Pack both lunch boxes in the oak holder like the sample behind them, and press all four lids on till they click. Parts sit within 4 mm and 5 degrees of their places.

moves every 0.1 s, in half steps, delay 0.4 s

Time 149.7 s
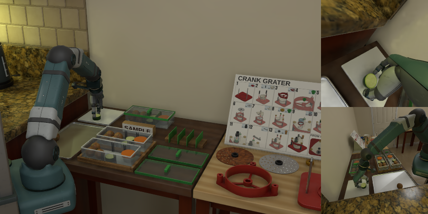C522 R419691698496598479516521596032t515514624i515579626m507544574e408596601

hold
Ri500495500
Rt500504500i500494500
Rt500503500i500494500
Rt500499500i500499500
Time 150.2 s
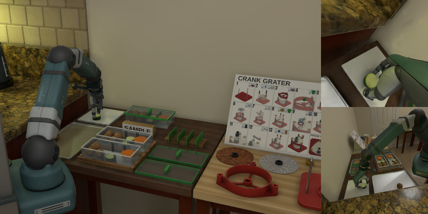C522 R419691698496598480516521596026t515518624i515576626m507544574e408597601

Rt500503500i500496499
Rt500506499i500494498m500500497
R500498500
R500482500t501508499i501494499m500500497
R501460497500498500500m500500497
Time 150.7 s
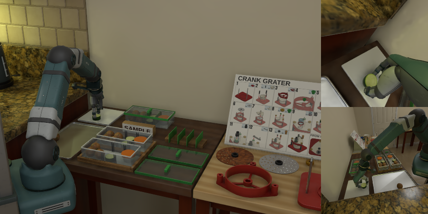C522 R419691698496598479516521596023t515520624i515572626m507544574e408597601

R502432495499498498500i501495500m500500497
R505414487498494496500i500496500m500500497
R513424458492484492500t499501501i499500501m499500505
R515452444490478491500t499501501i499499501
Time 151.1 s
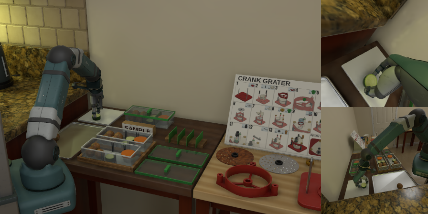C522 R419689698496598479516521596015t516525624i516567624m507544571e408595600

R510482463493486494500t499502501i500498501
R504498490t499504500i500496500m500500502
Rt500505500i501494500
Rt500505500i500494500
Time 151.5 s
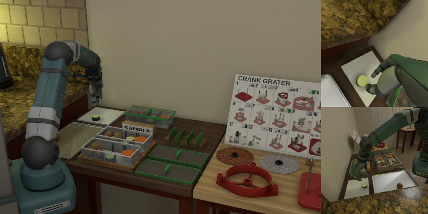C522 R421673692502597476509523597011t516528624i515564625m506543571e407589592

Rt500504500i500495500
R500500500t500504500i501494500
Rt500505500i501494500
Rt500501500i500497500
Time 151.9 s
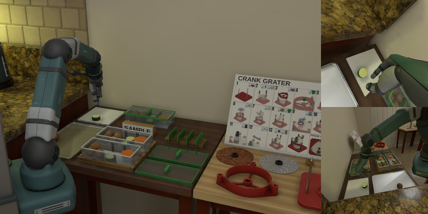C522 R422672689504597475506525597004t515532624i516560626m506544574e407588591

R498506505503502501500t500486500i499517499
R496518510505506502500t500477500i499526499
R493532518508510503500i499524499
R489540526510512504500
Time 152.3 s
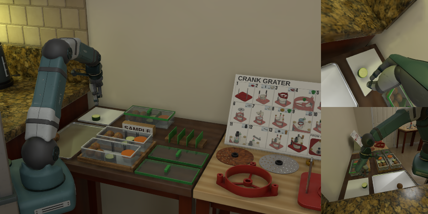C522 R422672689504597475506525597000t515537624i517554626m506543574e407588591

R489540526510512504500
R491532519510510504500
R494518511
R497508503503502501500
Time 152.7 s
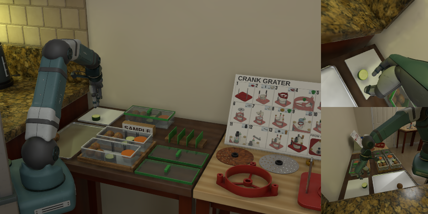C522 R421676692502597478509522597026t515519625i515575626m506544574e407589593

hold
R500498500
R500498500
R500512500
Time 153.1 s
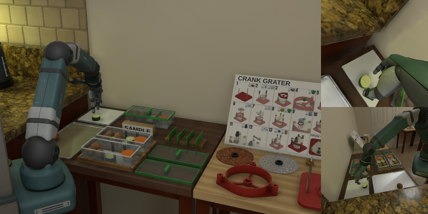C522 R419683696498599484515516597032t515514624i515579626m506544574e407591596

R500532500
R500540500
R500538500
R499526498
